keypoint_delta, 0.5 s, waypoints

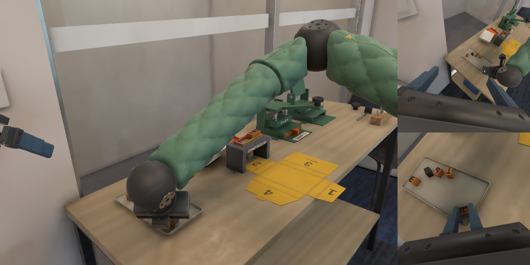R -89 448 587, 4 80 60, 100 0 -6, 21. L -298 179 424, 15 63 76, 97 4 -22, 110. Camera 478, -2 37 93, 100 4 0

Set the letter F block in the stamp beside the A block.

R508442512521501498480502500 L500500500500500500500500500
